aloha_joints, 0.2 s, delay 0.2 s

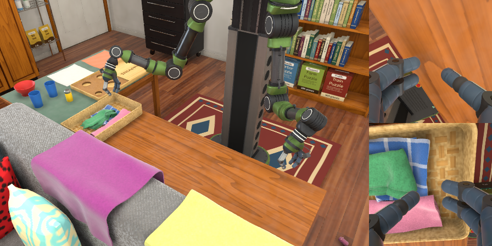R joints 50 18 99 30 -89 137, 458 -587 138, 1 -1 -100, -100 0 -1, 26, tips 0 -22 145, 12 22 146, -12 21 147. L joints 45 8 109 40 -103 117, 432 476 118, 0 0 -100, 85 -53 0, 26, tips 0 22 145, 12 -21 146, -12 -21 147. Torso joints 539. Base. Camera 1444 673 1065, -64 -48 -61, -59 81 -2
[0.791, 0.145, 1.910, 0.705, -1.806, 2.046, 0.20, 0.000, 0.022, 0.145, 0.012, -0.021, 0.146, -0.012, -0.021, 0.147, 0.876, 0.317, 1.733, 0.516, -1.545, 2.389, 0.21, 0.000, -0.022, 0.145, 0.012, 0.022, 0.146, -0.012, 0.021, 0.147, 0.539, 0.000, 0.000, 0.000]

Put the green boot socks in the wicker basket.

[0.790, 0.146, 1.909, 0.704, -1.805, 2.046, 0.21, 0.000, 0.022, 0.145, 0.012, -0.021, 0.146, -0.012, -0.022, 0.146, 0.915, 0.299, 1.808, 0.533, -1.619, 2.390, 0.21, 0.000, -0.022, 0.146, 0.012, 0.022, 0.146, -0.012, 0.022, 0.147, 0.539, 0.000, 0.000, 0.000]
